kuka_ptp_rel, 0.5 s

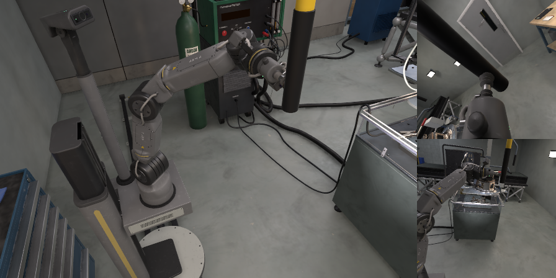R joints 54 7 17 59 -76 57 -89, 344 -440 766, -4 -100 0, -87 3 -50, 40. Torso joints 399. Camera 56 -799 1015, 24 73 -64, 93 -37 -7

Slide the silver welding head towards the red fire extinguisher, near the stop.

PTP_REL {A1 0.02, A2 0.18, A3 -0.04, A4 -0.24, A5 0.04, A6 -0.07, A7 -0.09}
